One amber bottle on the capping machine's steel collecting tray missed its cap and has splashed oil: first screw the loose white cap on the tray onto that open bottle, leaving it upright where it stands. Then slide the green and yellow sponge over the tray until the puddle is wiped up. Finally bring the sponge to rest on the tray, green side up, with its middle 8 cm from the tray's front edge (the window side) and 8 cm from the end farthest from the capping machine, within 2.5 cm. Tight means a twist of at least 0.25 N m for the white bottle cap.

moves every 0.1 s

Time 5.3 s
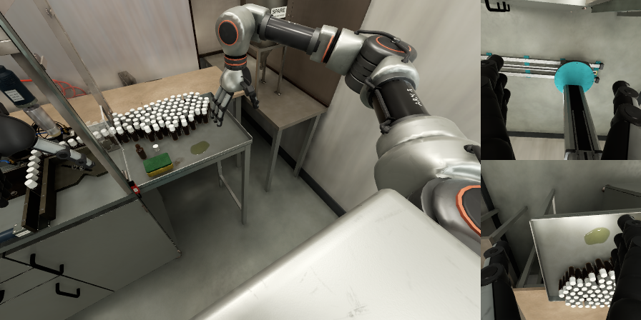C549 R493601388500600500413500451126t500425645i523574647m500574647r477574647e571553360 L395587314500600500587500549126t500576645i523426647m500426647r477426647e368499238

hold
R500502500 L500502500
R500508500e500508500 L500508500e500508500
R500516500e500517500 L500516500e500517500
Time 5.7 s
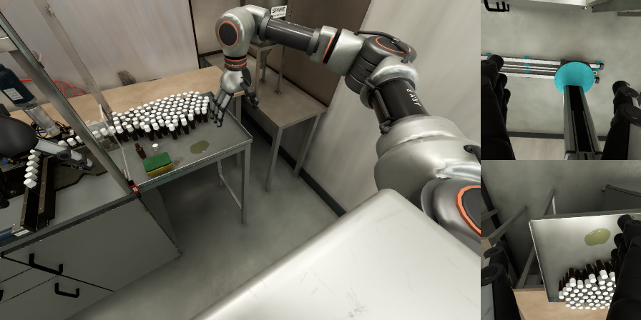C549 R493601388500600500413500451126t500425645i523574647m500574647r477574647e570552361 L395588314500600500587500549126t500576645i523426647m500426647r477426647e368498239

R500523500e500522500 L500522500e500522500
R500527501e501523500 L500526501e499523501
R500524500e500522500 L500524500e500522501
R500522500e500522500 L500522500e500521500
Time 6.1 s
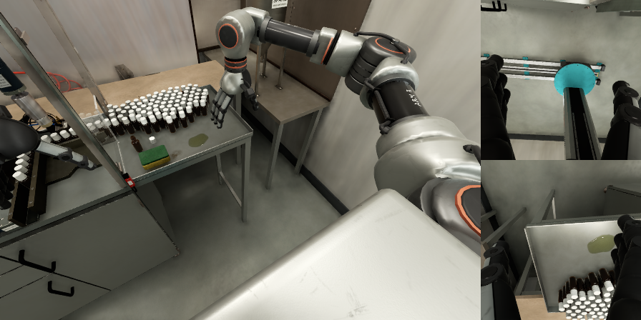C549 R493603388500600500413500451126t500425645i523574647m500574647r477574647e571553360 L395589314500600500587500549126t500576645i523426647m500426647r477426647e368499239

R500520500e500521500 L500521500e500521500
R500520500e500521500 L500521500e500521500
R500520500e500520500 L500520500e500520500
R500518500e500519500 L500518500e500519499
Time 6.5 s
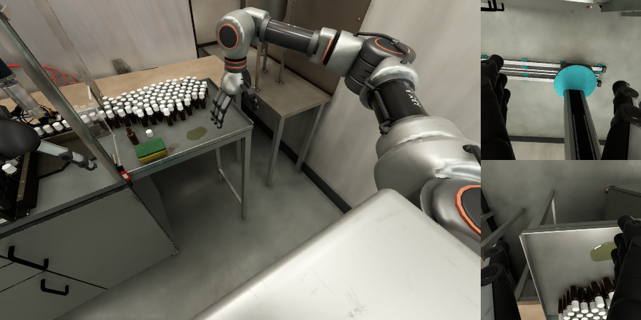C549 R493603388500600500413500451126t500425645i523574647m500574647r477574647e571553360 L395589314500600500587500549126t500576645i523426647m500426647r477426647e368499239

R500512500e500516500 L500512500e501517498
hold
hold
hold
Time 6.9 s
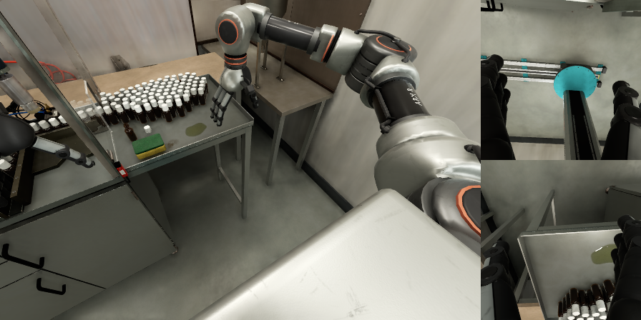C549 R493601388500600500413500451126t500425645i523574647m500574647r477574647e571553361 L395587314500600500587500549126t500576645i523426647m500426647r477426647e368499238

hold
hold
R500501500 B500500502
B500500512
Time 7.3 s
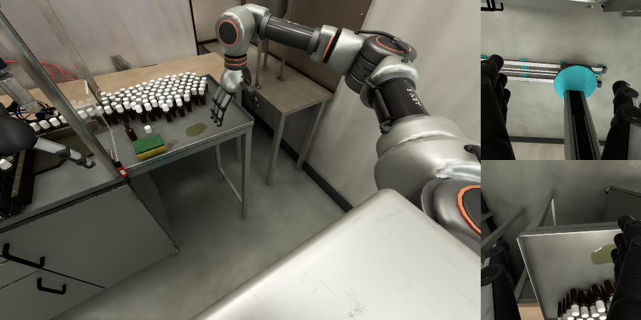C549 R493601388500600500413500451126t500425645i523574647m500574647r477574647e571553360 L395587314500600500587500549126t500576645i523426647m500426647r477426647e368499239

B500500528
B500500545
B500500556
B500500560
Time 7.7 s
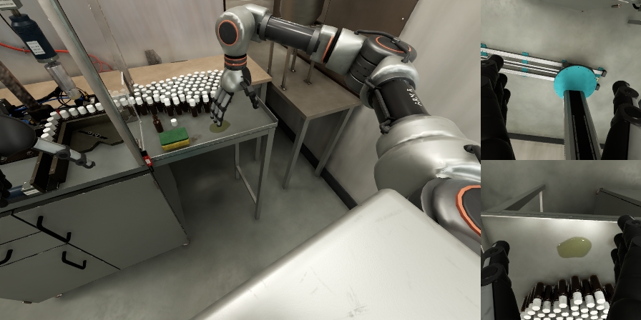C549 R493601388500600500413500451126t500425645i523574647m500574647r477574647e570553360 L395587314500600500587500549126t500576645i523426647m500426647r477426647e368499238

B500500557
B500500548
B500500532
B500500514
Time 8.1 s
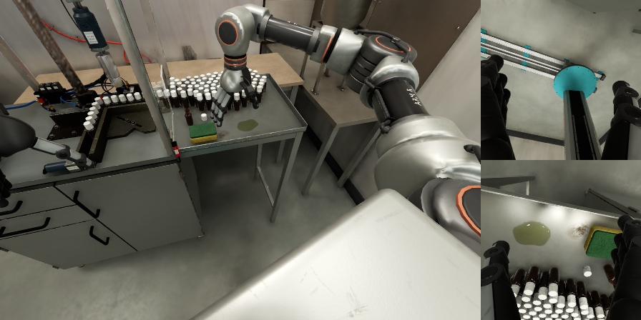C549 R493601388500600500413500451126t500425645i523574647m500574647r477574647e571553360 L395587314500600500587500549126t500576645i523426647m500426647r477426647e369499239

hold
hold
hold
hold
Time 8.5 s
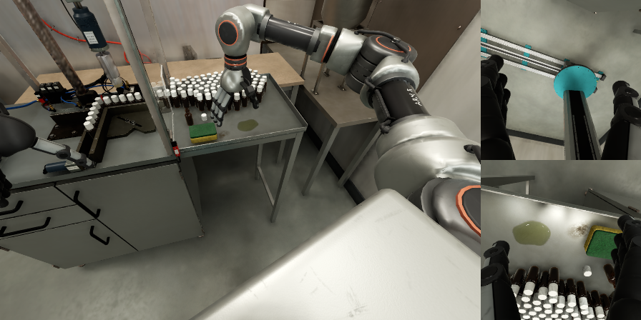C549 R493601388500600500413500451126t500425645i523574647m500574647r477574647e570553360 L395587314500600500587500549126t500576645i523426647m500426647r477426647e368499238

hold
Li500499500r500499500
Li500492496r500492496
Li500484492r500484492
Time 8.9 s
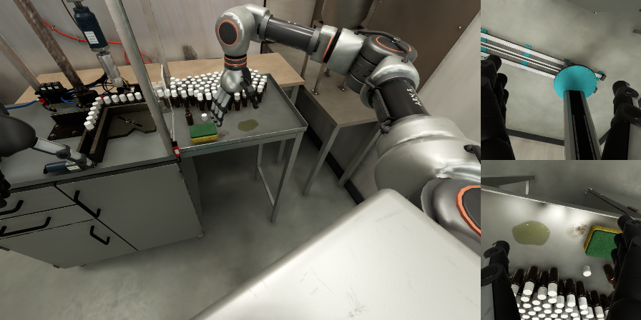C549 R493601388500600500413500451126t500425645i523574647m500574647r477574647e571553360 L395587314500600500587500549126t500576645i523424646m500426647r477424646e368499238

Li500481489r500481489
Li500483489r500483489
Li500487491r500487491
Li500491493r500491493
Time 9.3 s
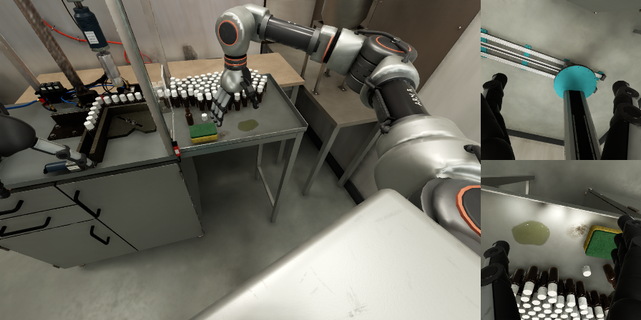C549 R493601388500600500413500451126t500425645i523574647m500574647r477574647e571553361 L395587314500600500587500549126t500576645i523400632m500426647r477400632e368499238

Li500495496r500495496
hold
R499500501500499500500 L502500501500502500500i500498498r500498498
R498500502500496500500 L506501502501505501500
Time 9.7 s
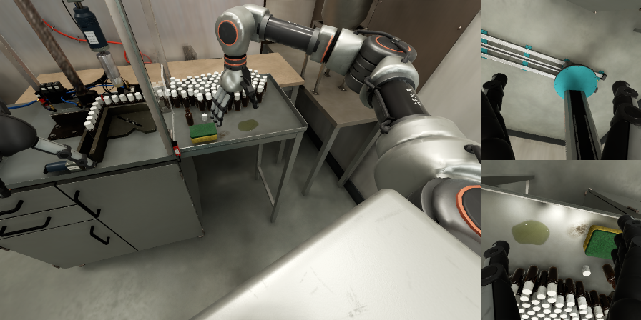C549 R493601389500600500414500450126t500425645i523574647m500574647r477574647e570553361 L396587315500600500588500547126t500576645i523398630m500426647r477398630e369499239

R496500503500492500500t500505500i500495500m500495500r500495500 L511501504502509502500t500495500m500505500r500499499
R493499506500487500500t500510500i500490500m500490500r500490500 L517502506503514503500t500490500m500511500
R490499508500482500500t500511500i500489500m500489500r500489500 L524503509505521505500t500489500m500512500
R486499510500477500500t500510499i500489499m500489499r500489499 L532504512507528507500t500490499i500498498m500511499
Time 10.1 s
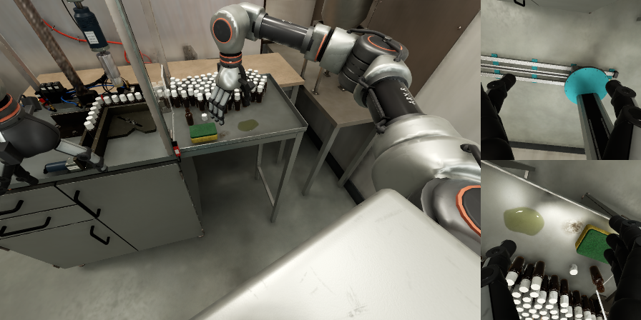C549 R489601392500600500427500431110t500435646i523562647m500562647r477562647e567553361 L405588318494600507597504522110t500565645i523399631m500438647r477399631e371499242

R485499512500474500500t500508499i500489499m500489499r500489499 L536504514507531508500t500492500m500511500e515495517
R484498513500472500500t500506500i500489500m500489500r500489500 L537504514507532508500t500493500m500511500e517495518
R484498513501472500500t500506500i500488500m500488500r500488500 L538505514506532509500t500494500m500512500e518496519
R484499512501472501500t500507500i500487500m500487500r500487500 L539505514506533510500t500493499m500512500e521497522
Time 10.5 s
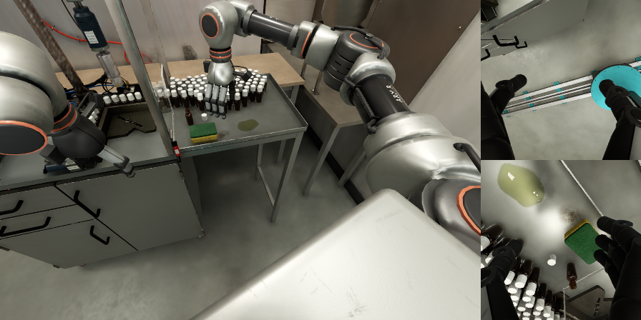C549 R482600397500600500463500407088t500442645i523548647m500548647r477548647e558552363 L422590324487597522595518474088t500557646i523400632m500452647r477399631e379496251

R484499513500471501500t500508500i500488500m500488500r500488500 L539504515505533512500t500493499m500512500
R484499513501471500500t500509499i500488500m500488500r500488500 L538504514505532513500t500492500m500512500
R484499513501472500500t500510499i500488500m500488500r500488500 L538505515505531514500t500491500m500512500
R484498512501472500500t500510500i500488500m500488500r500488500 L539505515504531515500t500490500m500510500e534497524
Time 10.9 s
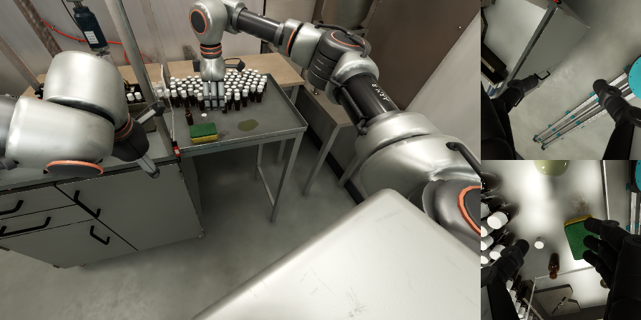C549 R475599403500600499506499400064t500452645i523534647m500534647r477534647e548552363 L439592331481591536565539435065t500549645i523400632m500466647r477399631e391495261

R484498513501471500500t500511500i500495500m500495500r500495500 L539505515503531516500t500490500m500505500e538497523
R484498514500470500500t500510500i500495500m500495500r500495500 L538505514503529517500t500491500m500504500
R483499513500470500500t500512500 L537504514502528519500t500490500m500502500
R483499513501471501500t500512500 L538504515502529520500t500489500
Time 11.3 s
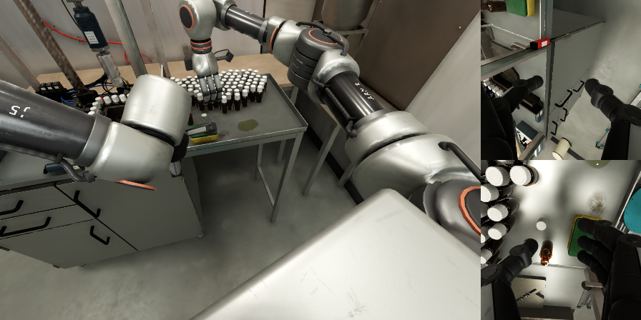C549 R468599409500600499550499413046t500464645i523528647m500528647r477528647e536550362 L456594338476584549516553417050t500538645i523400632m500471647r477399631e409495271

R485499512501472501500t500506499i500496499m500496499r500496499 L536505517502529521500t500493499i500498498m500512497r500499499e546502516
R486500511501474500500t500501500i500499500m500499500r500499500 L530506520501527522500t500499500i500497497m500501500r500498498e537508516
R488503509501477500500t500501500 L522506523501525521500t500498500m500499500e515522521
R490506508501480500500t500513497i500495499m500495499r500495499 L511507527501522519500t500497500i500496496m500495501r500497497e496532524
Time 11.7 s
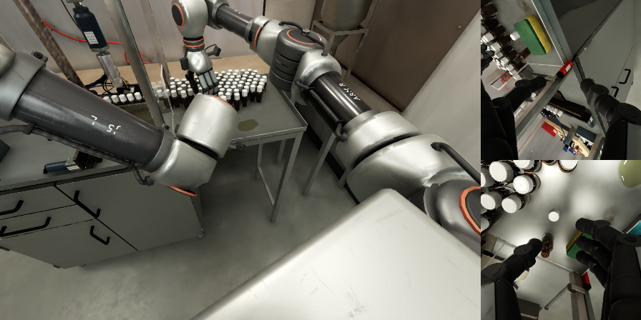C549 R462599414500600500578500438040t500468645i523526646m500526646r477526646e525550360 L468596347472574561465552422042t500533645i523400632m500473646r477400631e423500279

R492510506501485500500t500501500i500501500m500501500r500501500 L500508531500520518500i500497497e487536523
R496513503500489500500t500503500i500499500m500499500r500499500 L493508535500519519500e484538521
R499515501500492500500t500498502i500503501m500503501r500503501 L489508537501517520500m500499500e485538518
R500515500500494500500t500499501 L487508536500516520500i500497498e488534514
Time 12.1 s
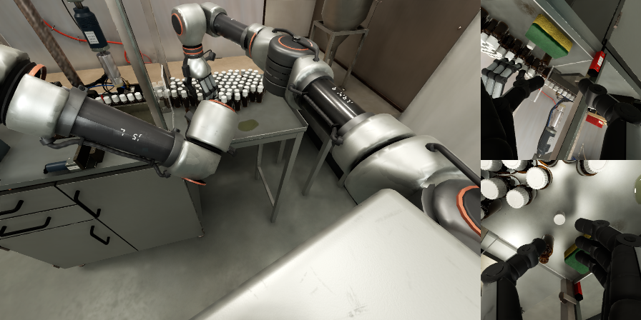C549 R461605415500600500587500451036t500472645i523526647m500526647r477526647e522552359 L465600363469565569432535436042t500531645i523401632m500472646r477399631e418516288

R500514500500494500500 L487508536500515520500e491532512
R500512500500495500500i500501500 L487508536500515520500i500497497e493531511
R500509500500497500500 L487508533500514519500e494529509
R500505500500498500500 L489506528500511515500e495524506
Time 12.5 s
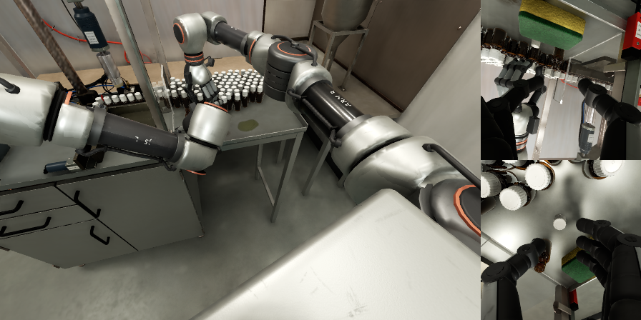C549 R461610415500600500590500457037t500472645i523527647m500527647r477527647e522555359 L460603378467556576413512453042t500531645i523398629m500471646r477399631e416529293

R500503500 L492504520500508511500e496518504
L495503513500505508500e497514503
L497502508500503505500e498509502
hold
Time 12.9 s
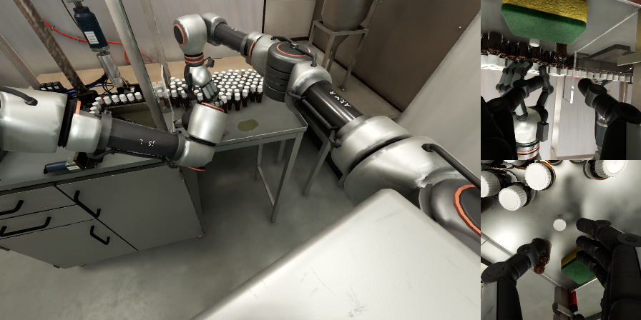C549 R461611415500600500591500458037t500472645i523527647m500527647r477527647e522555359 L458604384466553578409502459042t500531645i523397629m500471646r477399631e415536295

hold
hold
R501508500500499500500
R501516501
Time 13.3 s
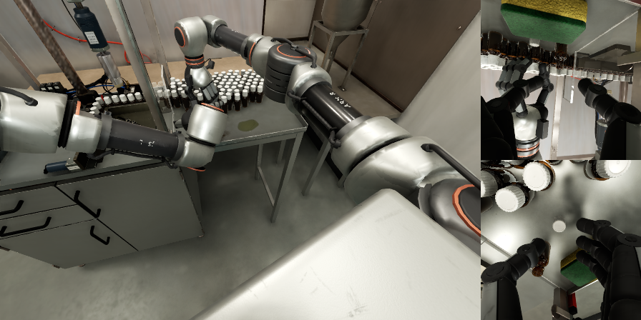C549 R461612415500600500591500458037t500472645i523527647m500527647r477527647e522556360 L458604384466553578409502459042t500531645i523397629m500471646r477399631e414536295

R501522502
R500524502
R500522501501500501500
R500516500t500503500i500497500m500497500r500497500
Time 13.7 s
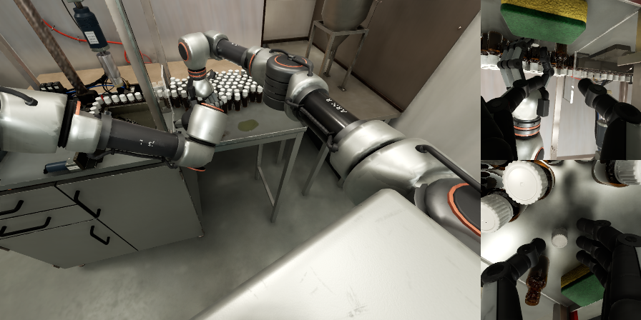C549 R461623416500600500591500459037t500472645i523527647m500527647r477527647e522561359 L458604384466553578409502459042t500531645i523397629m500471646r477399631e415536295

R500509500500500500500t500509500i500491500m500491500r500491500
Rt500512500i500488500m500487500r500487500
Rt500504500i500498500m500498500r500498500
Rt500505498i500497499m500497499r500497499
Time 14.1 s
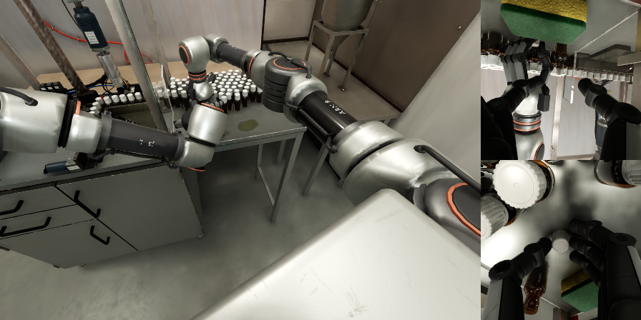C549 R461624416500600500591500459021t500480645i523519647m500519647r477518647e522562359 L458604384466553578409502459042t500531645i523397629m500471646r477399631e415536295

Rt500508497i500496498m500496498r500496498 L500500500
Rm500494499
Ri500496499
Ri500498500m500494498
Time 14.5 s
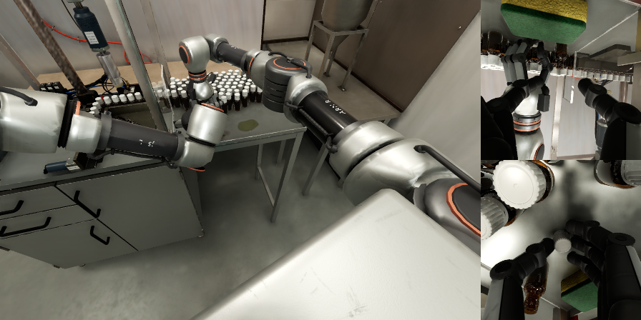C549 R461624416500600500591500459017t500484644i523515645m500519647r477514645e521562359 L458604384466553578409502459042t500531645i523397629m500471646r477399631e414536295

Rt500504499m500493497
hold
R500499500m500493498
R500495500
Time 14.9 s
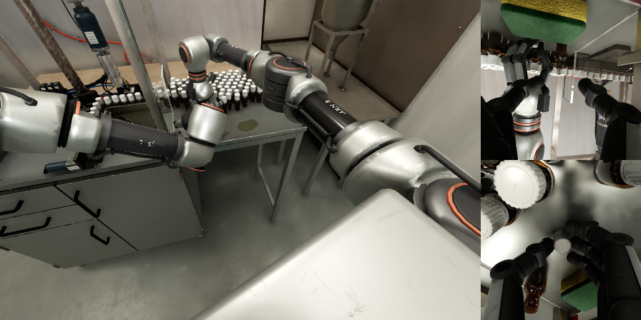C549 R461624416500600500591500459017t500484644i523514645m500519647r477514645e521562359 L458604384466553578409502459042t500531645i523397629m500471646r477399631e414536295

R499488499500499500500
R498477498500497500500 L498503504
R497469497500496500500 L496506509e496515502
R496467496500495500500 L494510515e492528503
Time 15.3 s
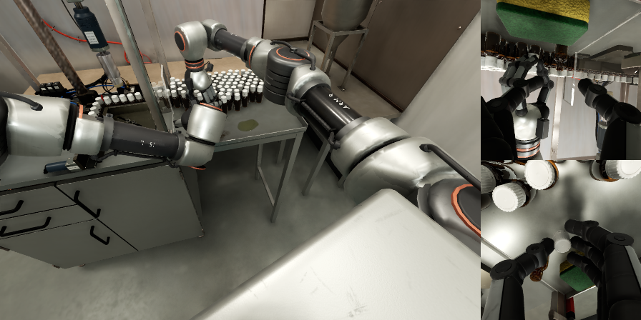C549 R460613415500600500593500463017t500484644i523514645m500519647r477514645e522557360 L457606387466553578409502459042t500531645i523397629m500471646r477399631e414539295

R494469494500494500500 L491515521e494536504
R489476490500490500500 L489518525e497536503
R486485487500486500500 L488519526e499536503
R484491485500485500500 L489517525
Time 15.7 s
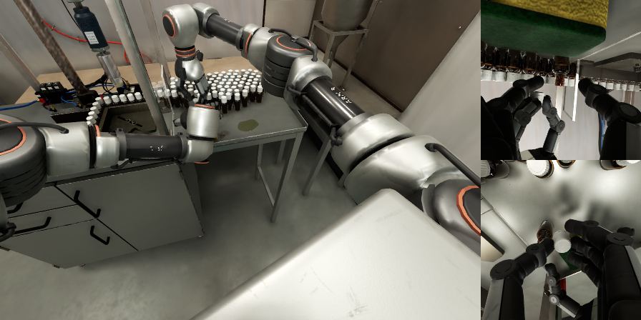C549 R456604411500600500597500476017t500484644i523514645m500519647r477514645e521552359 L453613396466553577409502459042t500531645i523397629m500471646r477399631e413555297

R484494485500485500500 L490515523
R488497488500488500500 L492513519e506520500
R492498493499492500500 L494510515e504524500
R496499497 L495508511e504517500
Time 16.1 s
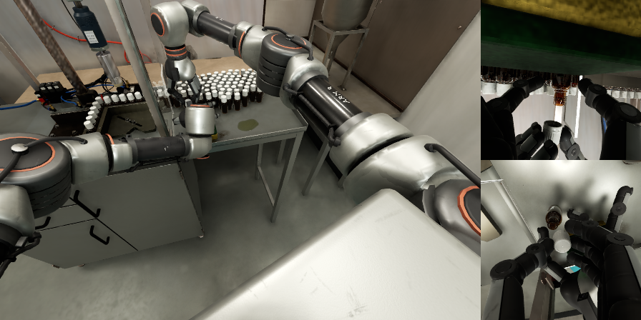C549 R450601406500600500600500495017t500484644i523514645m500519647r477514645e518551358 L449619406466553577409502459042t500531645i523397629m500471646r477399631e416564297

L497505507
hold
hold
L500500500
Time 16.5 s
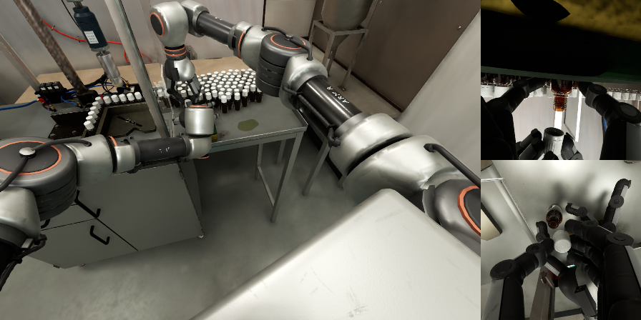C549 R450602406500600500600500495017t500484644i523514645m500519647r477514645e517551358 L449620407466553578409502459042t500531645i523397629m500471646r477399631e417566297

R500500500
Lt500497500m500502500r500498498
Rt500505499i500499500m500492498r500499500 Lt500495500m500505500
L500500501t500495500
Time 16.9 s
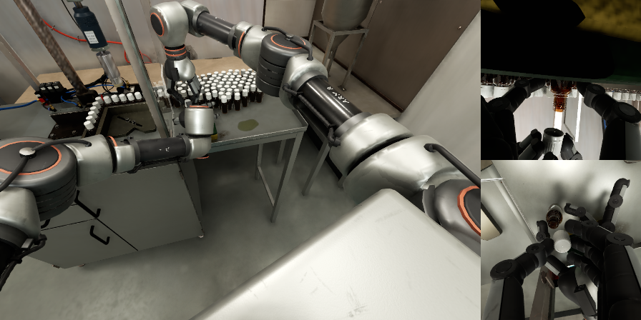C549 R450602406500600500600500495017t500484644i523514645m500519647r477514645e517551358 L448620407466553578409502459038t500529645i523397629m500473646r477400632e417566297

Lt500495500m500505500
Ri500499500m500491497r500498500 Lt500495500m500505500
R499500501501505500500t500506498 Lt500495500m500504500
R499500503501511500500 Lt500495500m500504500
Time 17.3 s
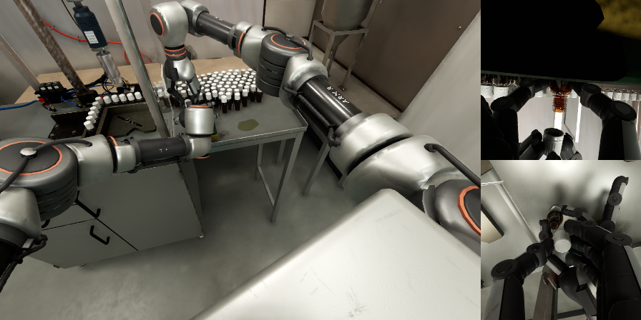C549 R450602406500600500599500489017t500484644i523512645m500519647r477512645e517551358 L448620407466553578409502459026t500523645i523397629m500479647r477400632e417566297

R499500504500517500500 Lt500499500m500501500
R498500505500522500500 Lt500498499i500501501m500505498r500498498
R498500504500524500500 Lt500495498i500505504m500510497r500501500
R499500504500525500500 Lt500492497i500506505m500513496r500504503
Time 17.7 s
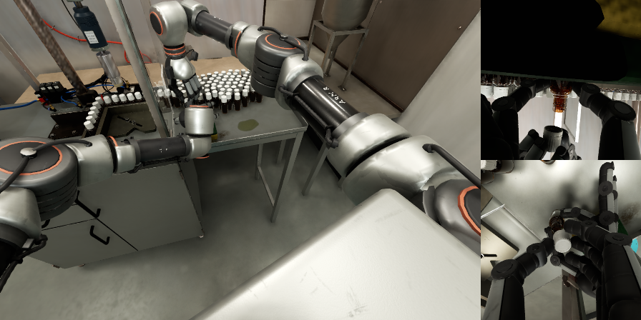C549 R449602408500600500590500457017t500484644i523512645m500519647r477511645e515551357 L448620407466553578409502459024t500522645i523400631m500480646r477403634e417566297

R499501503500525500500 L503500501t500492497i500506505r500505504
R499501501500525500500 L506500501t500491497i500506505r500504503
R500500500500525500500 L507499501i500506505m500512496r500503502
R500500499500526500500 L506499502i500507505
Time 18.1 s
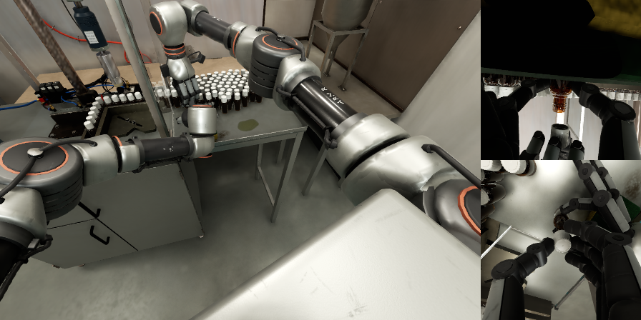C549 R449602408500600500567500426017t500484644i523512645m500519647r477511645e513551356 L451620408466553578409502459023t500522644i523407637m500481646r477411640e419566298

R501500498500526500500 L506500502i500507504r500501500
R501501497500524500500 L505500501
R501501497500520500500 Li500506503
R501500498500516500500 L501500500i500507504
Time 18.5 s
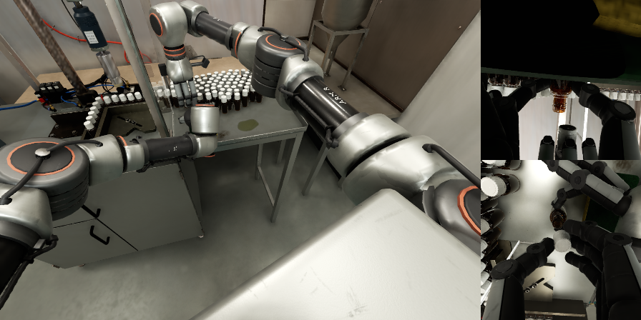C549 R449602407500600501538501407017t500484644i523512645m500519647r477511645e515551357 L452620408466553578409502459023t500522644i523415641m500481646r477416643e421567298

R501500499500509500500 L500500500
Li500506503
hold
hold
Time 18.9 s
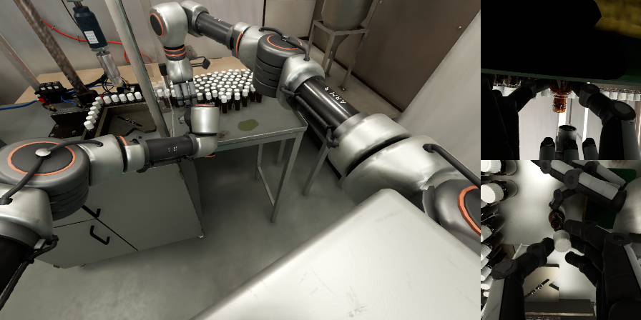C549 R449602407500600501533501406017t500484644i523512645m500519647r477511645e516551357 L452620408466553578409502459023t500522644i523421645m500481646r477416643e421567298

R503503503i500499500m500490497
R506507506
R506508506
R503507504500498500500
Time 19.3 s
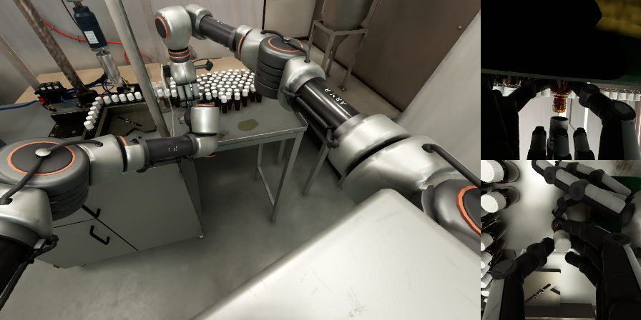C549 R452605409500600500534500406016t500484644i523512645m500519647r477511645e516552357 L452620408466553578409502459023t500522644i523422645m500481646r477416643e421567298

R501505502500487500500
R500503500500474500500
R500502500500464500500
R500502501500458500500
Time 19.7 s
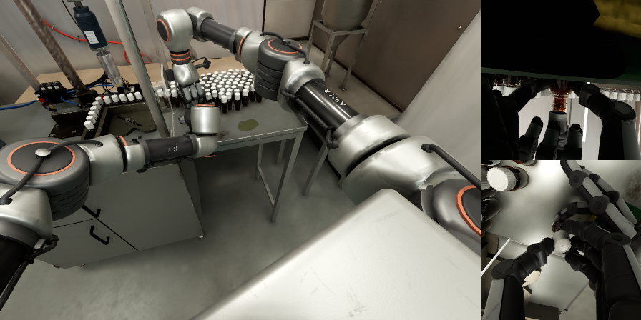C549 R452606410500600500570500429016t500484644i523511645m500519647r477511645e516553358 L452620408466553578409502459023t500522644i523422645m500481646r477416643e421567298

R500502500500456500500
R500501499500456500500
R500501499500456500500
R500501499500455500500
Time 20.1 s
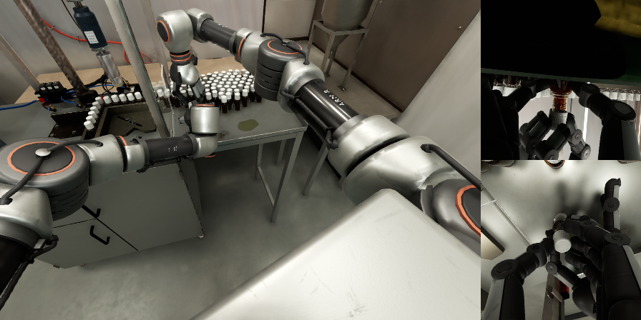C549 R452607409500600500599500489016t500484644i523511645m500519647r477511645e516553358 L452620408466553578409502459023t500522644i523422645m500481646r477416643e421567298

R500501500500453500500
R501501500501452500500
R501502500501453500500
R501501500500455500500
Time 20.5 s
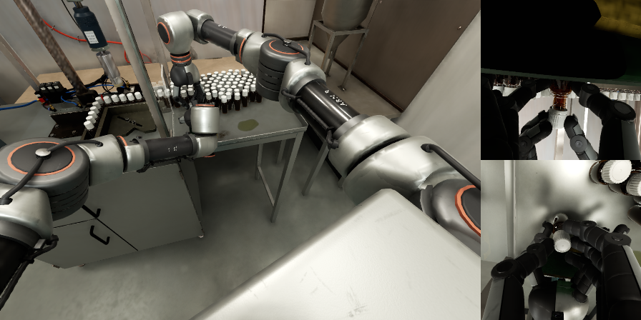C549 R452608409500600501582500558016t500484644i523511645m500519647r477511645e517554358 L452620408466553578409502459023t500522644i523422645m500481646r477416643e421567298

R500501500500460500500
R499501500500466500500
R500501500500479500500
R500500500
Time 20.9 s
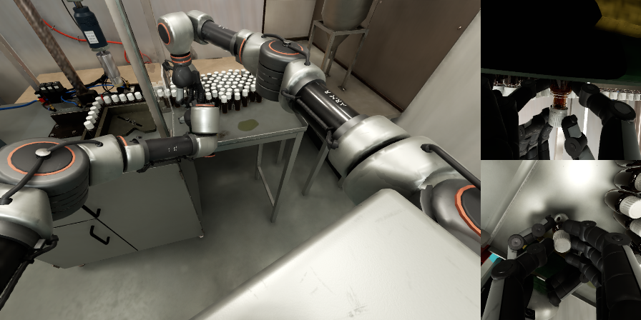C549 R452608409500600500551500586016t500484644i523511645m500519647r477511645e517554358 L452620408466553578409502459023t500522644i523422645m500481646r477416643e421567298

hold
hold
R500502500
R500504500
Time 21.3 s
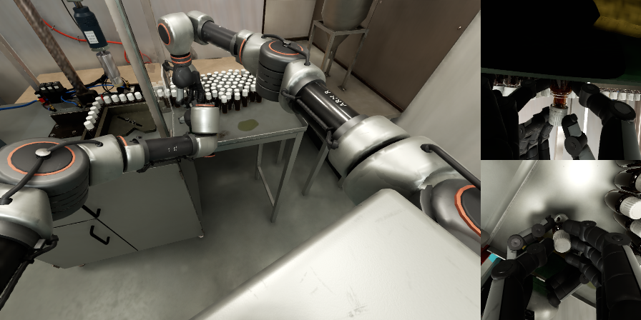C549 R452608409500600500551500586016t500484644i523511645m500519647r477511645e517554358 L452620408466553578409502459023t500522644i523422645m500481646r477416643e421567298

R500506499
R499506499500501500500
R499503500500510500500
R500501500500521500500
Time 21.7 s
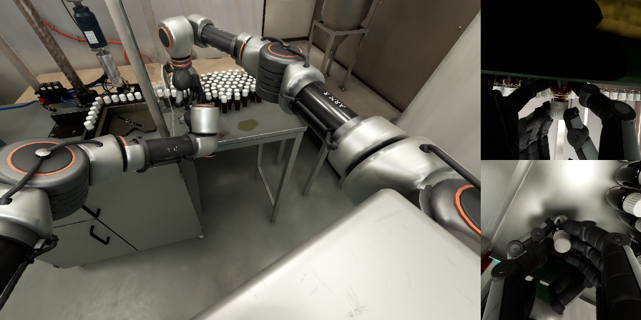C549 R452610409500600500561500579016t500484644i523511645m500519647r477511645e517555358 L452620408466553578409502459023t500522645i523422645m500481646r477416643e421567298

R500501500500533500500
R499501500500541500500
R499500500500544500500
R500500500500545500500
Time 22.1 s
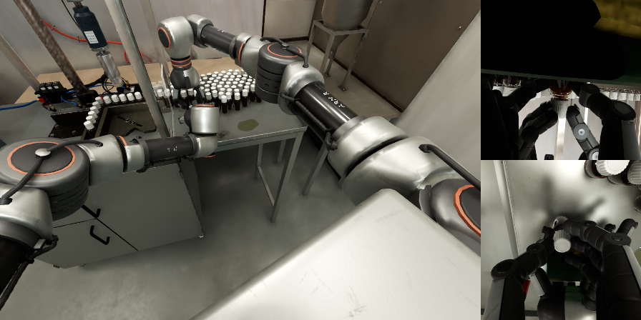C549 R452610409500600501593500537016t500484644i523511645m500518647r477511645e517555358 L452620408466553578409502459023t500522645i523422645m500481646r477416643e421567298

R500500501499545500500
R500500501499545500500
R499500500500545500500
R500500500501545500500
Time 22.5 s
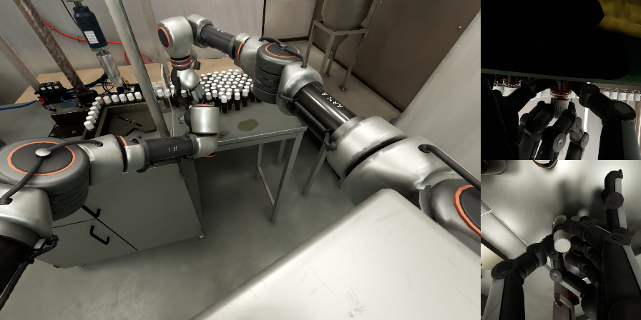C549 R451610409500600500592500461016t500484644i523511645m500518647r477511645e516555357 L452620408466553578409502459023t500522645i523422645m500481646r477416643e421567298

R500500501500545500500
R500500501500545501500
R500501501500547500500
R501500501500548500500
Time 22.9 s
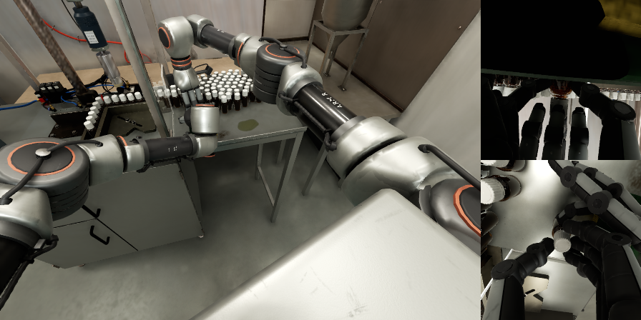C549 R451611410500600500544500410016t500484644i523511645m500518647r477511645e516555357 L452620408466553578409502459023t500522645i523422645m500481646r477416643e421567298

R500500500500547500500
R501500500500546500500m500489496
R501500500500545500500
R501500501500545500500
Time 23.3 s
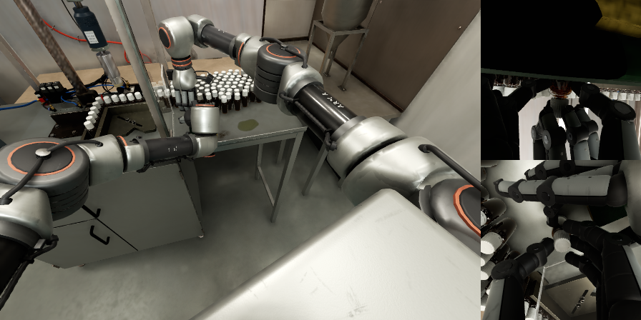C549 R452611410500600500476500403016t500484644i523511645m500518647r477511645e516555357 L452620408467553578409502459023t500522645i523422645m500481646r477416643e421567298

R500500500500545500500
R500500500500545500500
R501500500500545500500
R501500500500545500500
